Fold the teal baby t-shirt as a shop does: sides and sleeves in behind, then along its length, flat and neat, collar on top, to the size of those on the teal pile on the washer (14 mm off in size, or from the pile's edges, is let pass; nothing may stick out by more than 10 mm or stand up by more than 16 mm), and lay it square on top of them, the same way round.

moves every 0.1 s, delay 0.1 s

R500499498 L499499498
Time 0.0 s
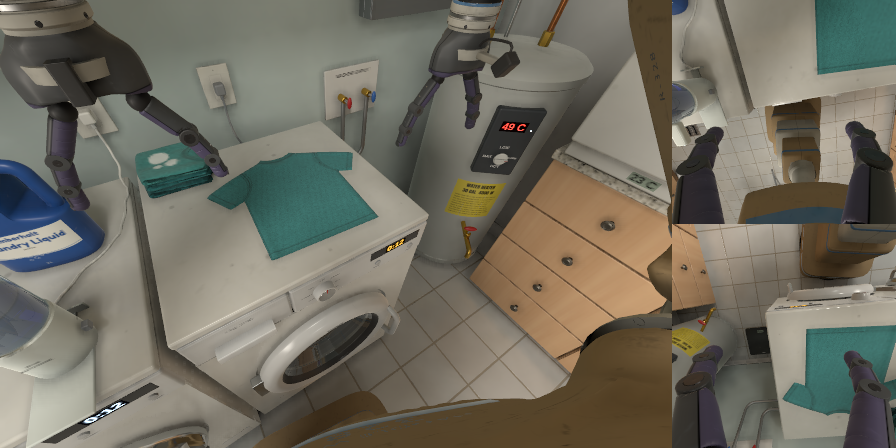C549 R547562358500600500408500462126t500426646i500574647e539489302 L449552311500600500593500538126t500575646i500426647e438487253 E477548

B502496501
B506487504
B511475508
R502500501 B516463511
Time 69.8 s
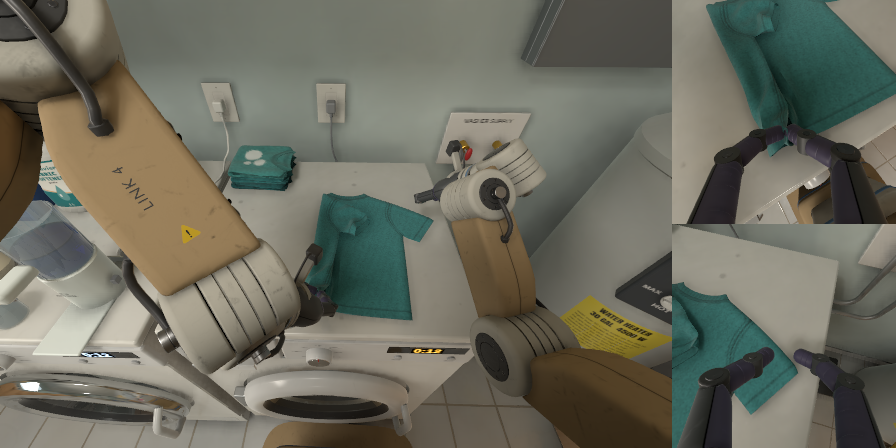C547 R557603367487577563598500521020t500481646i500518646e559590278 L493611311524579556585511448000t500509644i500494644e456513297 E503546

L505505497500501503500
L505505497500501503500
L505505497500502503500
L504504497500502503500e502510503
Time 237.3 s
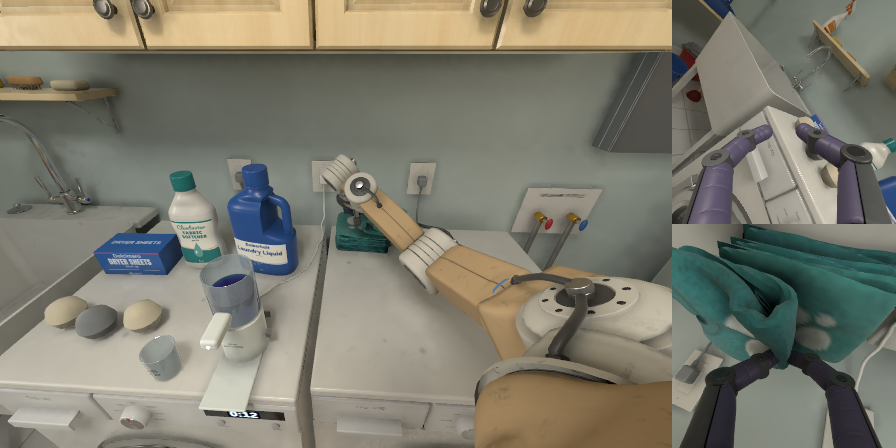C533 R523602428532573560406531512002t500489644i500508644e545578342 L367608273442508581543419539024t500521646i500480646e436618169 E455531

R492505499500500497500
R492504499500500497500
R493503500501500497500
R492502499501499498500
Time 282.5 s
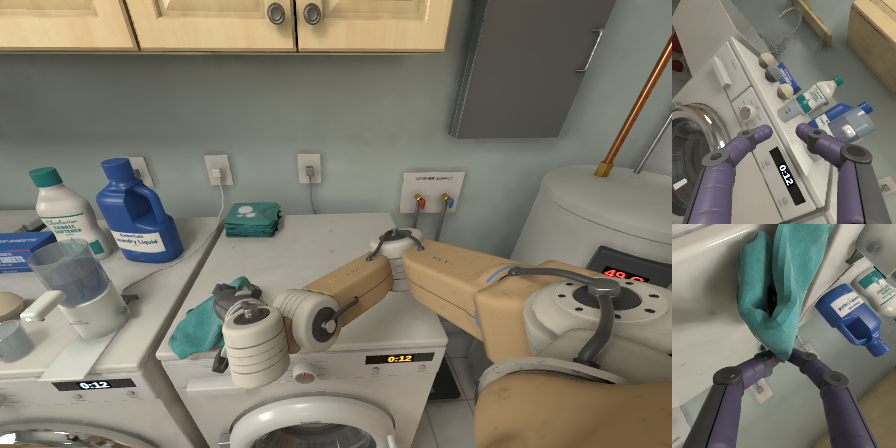C533 R454598343458546578421440492000t500491647i500508648e530576341 L367608274442508581543419539024t500521646i500480646e436618170 E455531

hold
hold
R500499499
R500499499501500500500
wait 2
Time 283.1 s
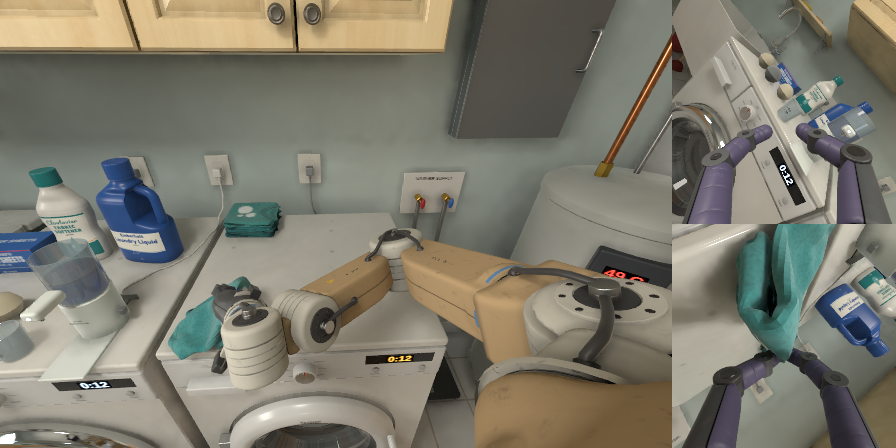C533 R454598343458545579420440492000t500491647i500508648e530575341 L367608274442508581543419539024t500521646i500480646e437618170 E455531

R507502500500500501500
R514507500500500503500
R517509500500500504500
R517510500500500504500
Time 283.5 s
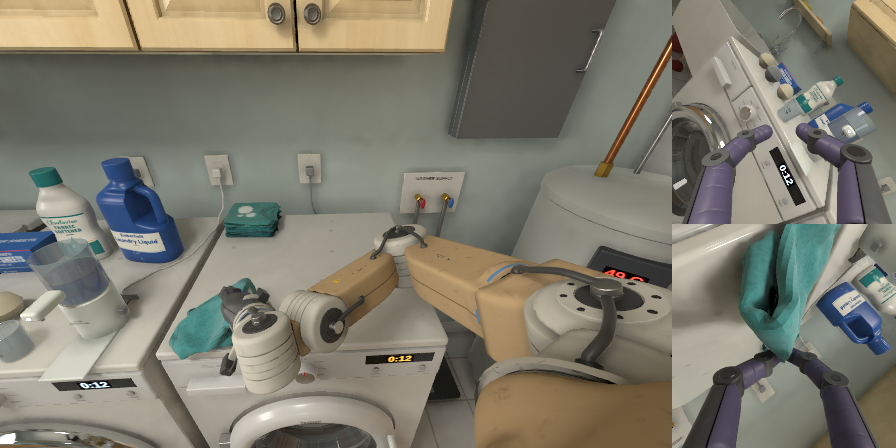C533 R458601343456544579422437492000t500491647i500508648e534574343 L367608274442508581543419539024t500521646i500480646e436618169 E455531

R516509500499500503500
R517509500499501503500
R517510500500501503500
R516510501500500503500
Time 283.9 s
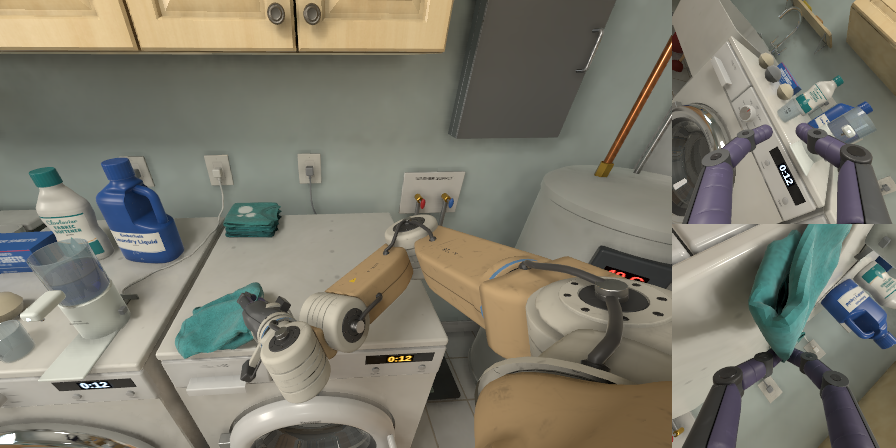C533 R464605343455542579425434492000t500491647i500508648e538572344 L367608274442508581543419539024t500521646i500480646e436618169 E455531

R516510501500500503500
R517509500500500503500
R517509500500500504500
R516509500499500504500
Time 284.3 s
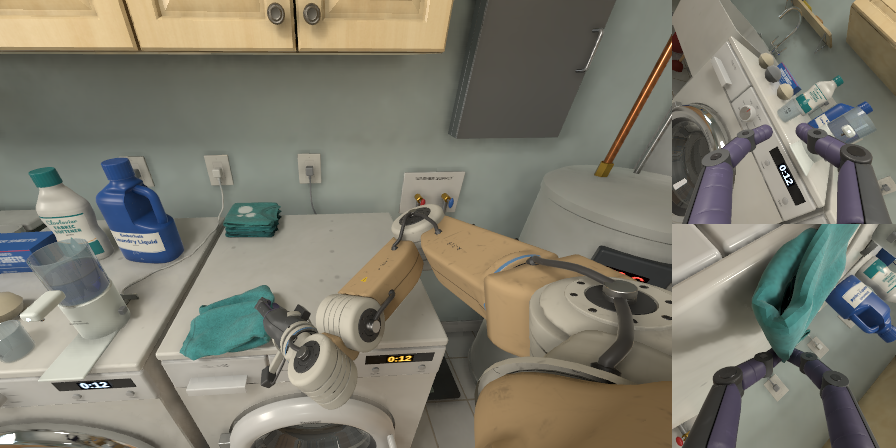C533 R470609344452539579429430491000t500491647i500508648e541568346 L367608274442508581543419539024t500521646i500480646e436618169 E455531

R516510500499501503500
R516510500500501503500e499493502
R516510500500500503500
R516510500500500503500
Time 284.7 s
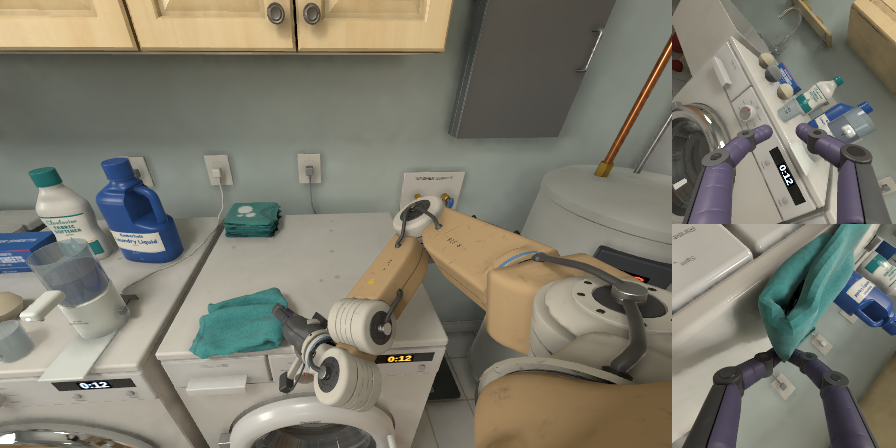C533 R478614344450537578433426491000t500492647i500508648e541564347 L367608274442508581543419539024t500521646i500480646e436618170 E455531

R516510501500501503500
R515510501500501503500
R510506500
hold
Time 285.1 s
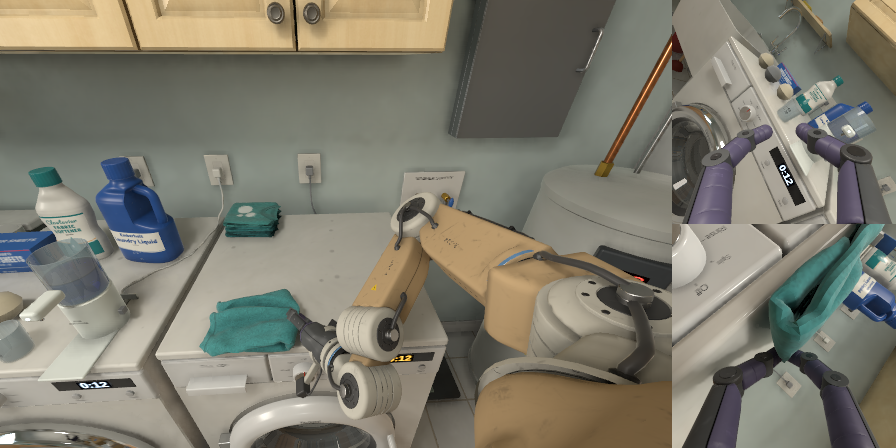C533 R483618345449535579436424492000t500492647i500508648e541563347 L367608274442508581543419539024t500521646i500480646e436618170 E455531

hold
hold
hold
hold
L507499505502504497500t500501500i500499500
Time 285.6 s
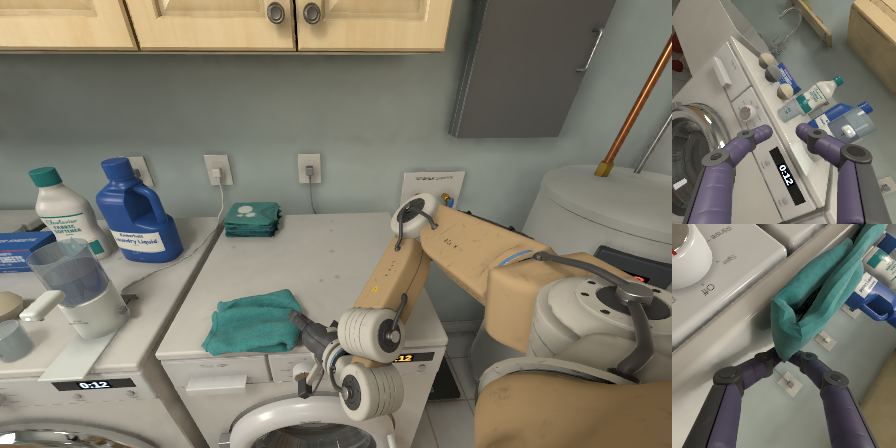C533 R483618345449535579436424492000t500492647i500508648e541564347 L367608274442508581543419539024t500521646i500480646e436618170 E455531

L514499510504507494500
L517499513505509493500i500499500
L518499515505509493500t500501500i500499500
L518500516505509493500i500499500
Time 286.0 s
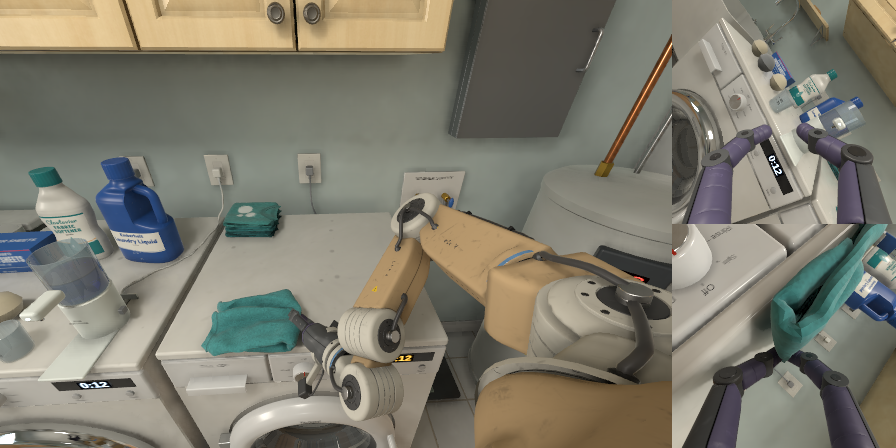C533 R483618345449535579436424492000t500492647i500508648e541564347 L373608278451507587540414530026t500522646i500479647e434618170 E455531

L519500517505510493500t500501500i500499500e498500509
L519499517505510493500i500499500e508502517
L519500518505509493500t500501500i500499500e516504525
L520501519505509493500e518504529
